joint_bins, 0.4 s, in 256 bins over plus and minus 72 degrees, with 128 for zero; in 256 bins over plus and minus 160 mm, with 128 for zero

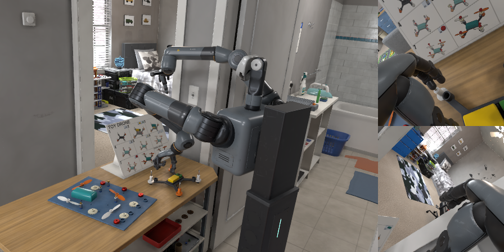R joints 141 21 -133 58 -76 70 -110, 685 -27 471, 24 -35 -90, 86 -36 37, 96, tips 17 -13 122, 29 106 123, 6 107 125, -18 107 121. L joints 100 52 -114 124 -129 73 -50, 439 122 97, 2 0 -100, -90 -43 -2, 66, tips 17 -5 124, 27 -88 125, 6 -88 124, -13 -41 65. Torso joints 635. Base. Camera -689 1024 828, 70 -64 -32, -65 -75 8

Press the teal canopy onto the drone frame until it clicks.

128 128 128 128 128 128 128 255 128 128 128 128 128 128 128 128 128 128 128 128 127 150 124 117 144 134 133 177 128 128 128 128 128 128 128 128 128 128 128 128 128 128 128 128
